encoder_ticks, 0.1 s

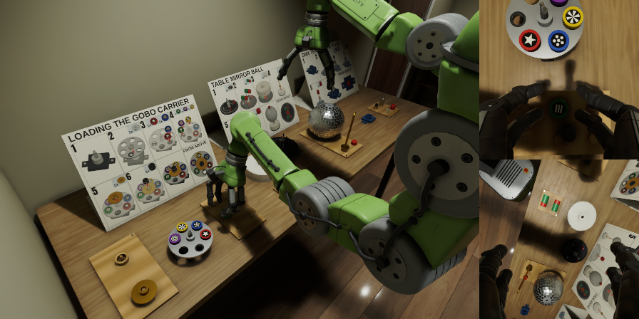R joints -22 69 33 10 122 147 98, 648 38 369, 0 2 -100, 70 71 1, 126, tips 18 -74 147, 18 74 147, -18 74 147, -18 -74 147. L joints 8 2 53 44 115 127 -37, 522 348 61, -11 32 -94, 94 34 0, 41, tips 18 29 146, 18 -28 147, -18 -29 147, -18 29 146. Torso joints 790. Base. Camera -61 517 699, 74 -29 -61, -35 -94 2
1796,2836,2428,2162,3435,3716,3162,126,18,-74,147,18,74,147,-18,74,147,-18,-74,147,2142,2072,2647,2544,3355,3491,1631,41,18,29,146,18,-28,147,-18,-29,147,-18,29,146,790,0,0,2048

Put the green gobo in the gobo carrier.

1796,2837,2427,2162,3436,3716,3163,126,18,-74,147,18,74,147,-18,74,147,-18,-74,147,2142,2079,2624,2546,3369,3470,1648,41,18,29,146,18,-28,146,-18,-30,147,-18,29,146,790,0,0,2048
